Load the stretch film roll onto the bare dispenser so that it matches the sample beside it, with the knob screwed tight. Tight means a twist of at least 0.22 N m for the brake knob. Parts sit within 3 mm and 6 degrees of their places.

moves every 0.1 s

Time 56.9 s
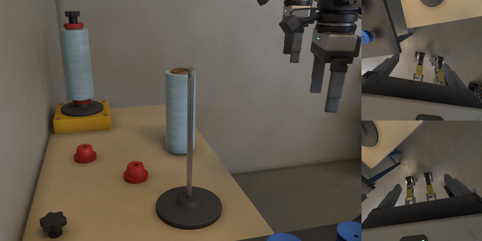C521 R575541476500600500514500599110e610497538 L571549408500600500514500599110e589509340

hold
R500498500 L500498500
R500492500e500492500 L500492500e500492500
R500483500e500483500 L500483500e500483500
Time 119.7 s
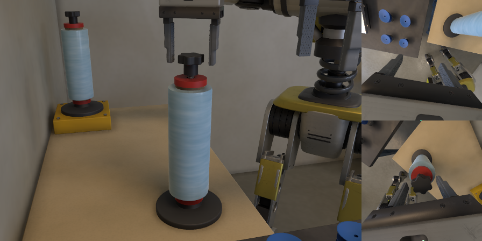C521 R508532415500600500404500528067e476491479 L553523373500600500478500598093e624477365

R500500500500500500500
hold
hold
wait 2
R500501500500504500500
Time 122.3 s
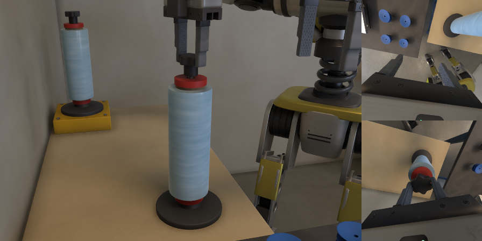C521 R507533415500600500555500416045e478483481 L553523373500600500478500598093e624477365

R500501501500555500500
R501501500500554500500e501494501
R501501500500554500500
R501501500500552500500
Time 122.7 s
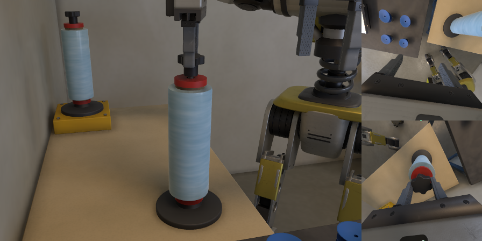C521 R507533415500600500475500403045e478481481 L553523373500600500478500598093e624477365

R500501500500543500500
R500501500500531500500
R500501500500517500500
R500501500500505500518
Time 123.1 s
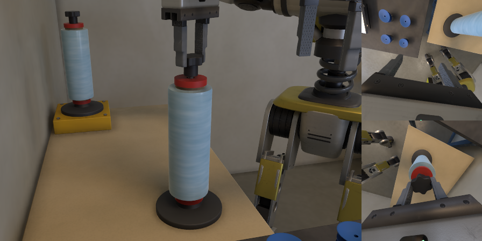C521 R507533415500600500433500426045e478480481 L553523373500600500478500598093e624477365

hold
hold
R500500500500500500500
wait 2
R500500500500478500500
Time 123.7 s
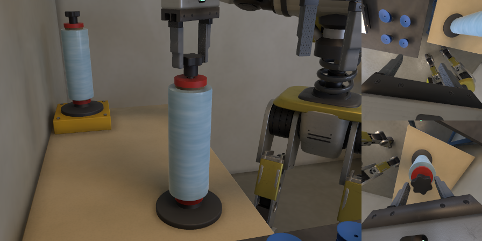C521 R507533415500600500433500426063e478480481 L553523373500600500478500598093e624477365

R500500500500455500500e500501500
R500500500500447500500
R500500499500447500500
R500500499500447500500
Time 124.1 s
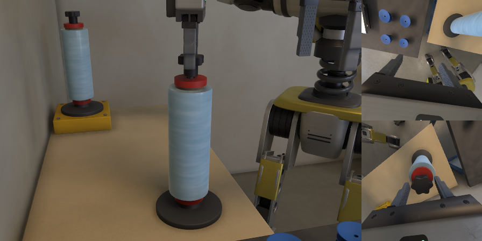C521 R507533415500600500500500400063e478481481 L553523373500600500478500598093e624477365

R500500500500447500500
R500500500499447500500e499502501
R500500500500448500500
R500500500500448500500
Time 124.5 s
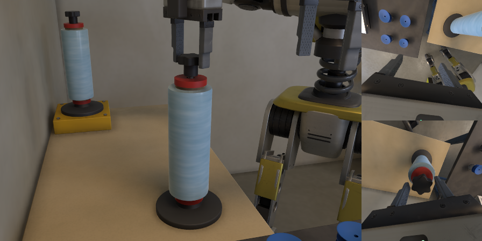C521 R507533415500600500572500430063e477483480 L553523373500600500478500598093e624477365

R500501500500447500500
R500500500500447500500
R500499500500447500500
R500500500500447500500e500502500
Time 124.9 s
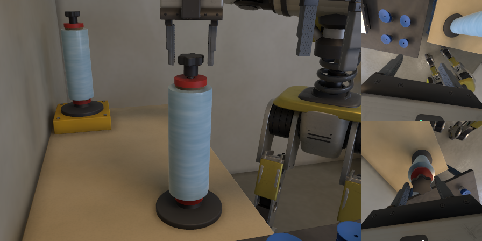C521 R507533415500600500600500504063e477486480 L553523373500600500478500598093e624477365

R500500500500447500500
R500500500500447500500
R500500500500447500500
R500500500500447500500e500502499
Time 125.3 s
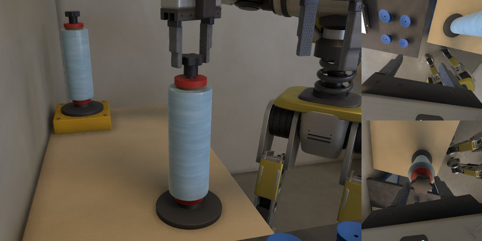C521 R507533415500600500566500575063e477487480 L553523373500600500478500598093e624477365

R500501500500447500500
R500500500500447500500
R500500500500447500500
R500500500500447500500e500501499
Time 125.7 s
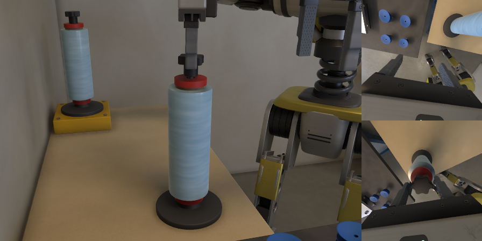C521 R507533415500600500492500600063e476489479 L553523373500600500478500598093e624477365

R500500500500447500500
R500500500500448500500
R500501500501448500500
R500500500501447500500
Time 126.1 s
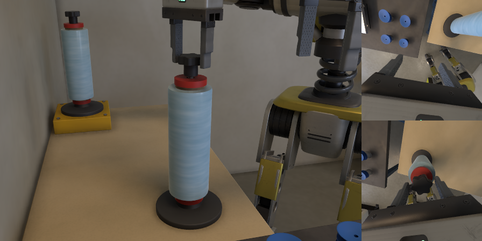C521 R507533415500600500423500564063e476490479 L553523373500600500478500598093e624477365

R500500500500450500500e500501500
R500500500500469500500
hold
R500500500500499500500
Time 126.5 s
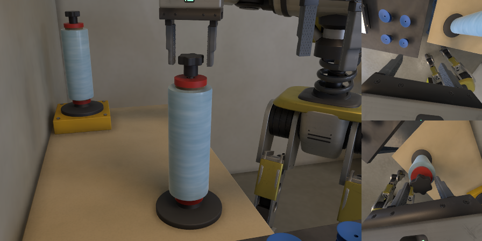C521 R507533415500600500402500521063e476491479 L553523373500600500478500598093e624477365

hold
R500500500500500500469
hold
hold
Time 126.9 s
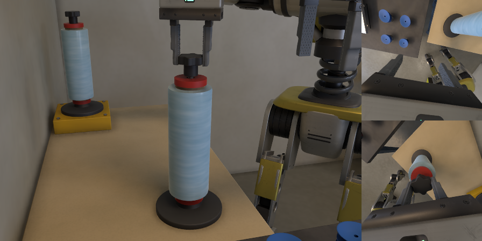C521 R508533415500600500402500521045e476491479 L553523373500600500478500598093e624477365

hold
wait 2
R500500500500523500500
R500500500500545500500
R500500500500552500500
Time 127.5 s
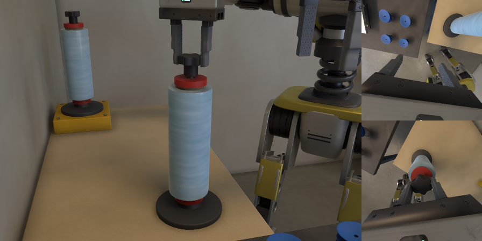C521 R508533415500600500414500552045e476491479 L553523373500600500478500598093e624477365

R500500500500553500500e500496502
R500500500500553500500
R500500500500553500500
R500500500500553500500e501495500
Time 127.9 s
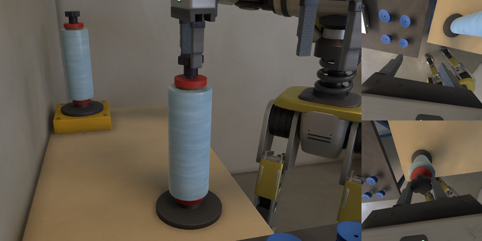C521 R508533415500600500478500598045e476489479 L553523373500600500478500598093e624477365

R500500500500553500500
R500500500500553500500
R500500500500553500500
R500500500500553500500e501494501
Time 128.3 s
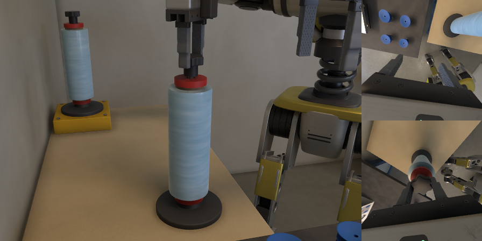C521 R508533415500600500555500583045e477488480 L553523373500600500478500598093e624477365

R500500500500553500500
R500500500500553500500
R500500500500553500500
R500500500500553500500
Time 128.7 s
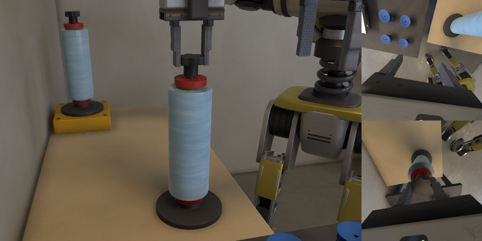C521 R508533415500600500598500518045e477486480 L553523373500600500478500598093e624477365

R500500500500553500500e501494501
R500500500500553500500
R500500500500553500500
R500500500500553500500
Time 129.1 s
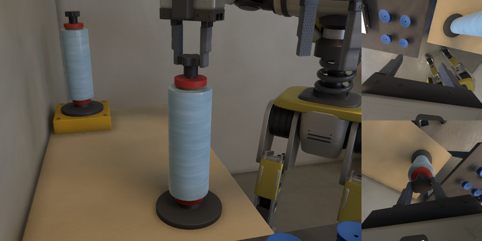C521 R507533415500600500581500441045e477484480 L553523373500600500478500598093e624477365

R500500500500553500500e501494501
R500500500500553500500
R500500500500553500500
R500500500500553500500
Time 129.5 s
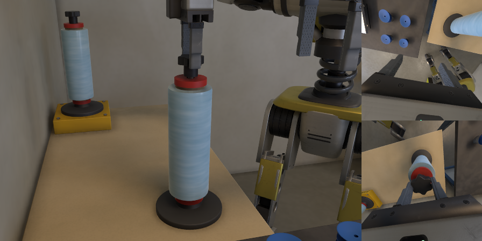C521 R507533415500600500514500401045e478482481 L553523373500600500478500598093e624477365

R500500500500553500500e502494500
R500500500500553500500
R500500500500549500500
R500500500500530500500
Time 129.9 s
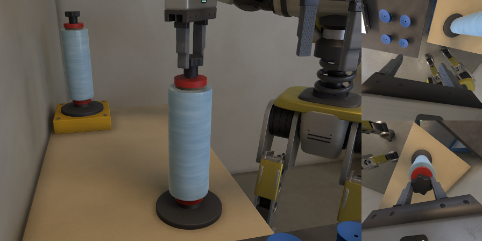C521 R507533415500600500440500420045e478480481 L553523373500600500478500598093e624477365

R500500500500511500518
hold
hold
hold
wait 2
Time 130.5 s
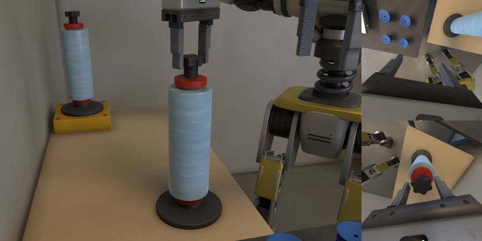C521 R507533415500600500433500426063e478480481 L553523373500600500478500598093e624477365

R500500500500477500500
R500500500500455500500
R500501500500448500500e499502500
R500501500500447500500
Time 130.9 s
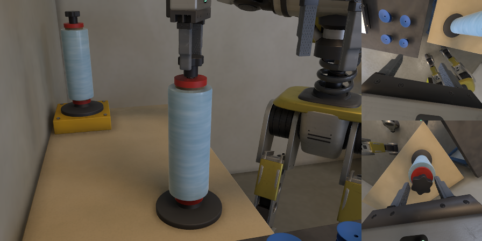C521 R508534415500600500480500402063e478481481 L553523373500600500478500598093e624477365

R500500500500447500500
R500500500500447500500
R500500500500447500500
R500500500500447500500
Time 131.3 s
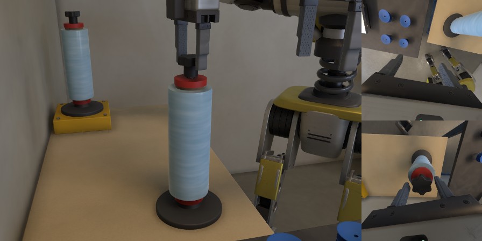C521 R508534415500600500557500418063e477484480 L553523373500600500478500598093e624477365

R500500500500447500500e500501500
R500500500500448500500
R500499499500447500500
R500500500500447500500
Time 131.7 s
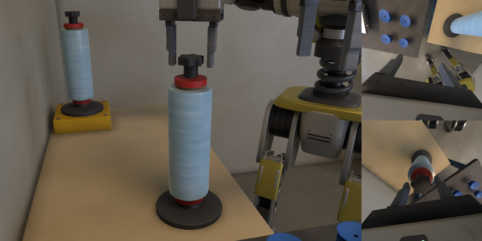C521 R508533415500600500599500484063e477485480 L553523373500600500478500598093e624477365

R500500500500447500500
R500500500500447500500e500502499
R500500500500447500500
R500500500500447500500
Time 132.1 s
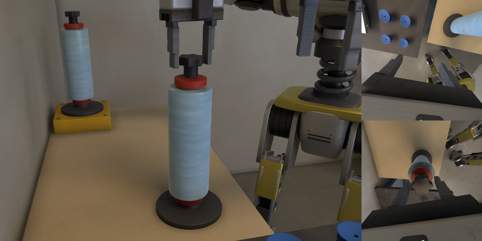C521 R508533415500600500580500560063e477487480 L553523373500600500478500598093e624477365

R500500500500447500500
R500500500500448500500e500502499
R500500500500448500500
R500500500500447500500
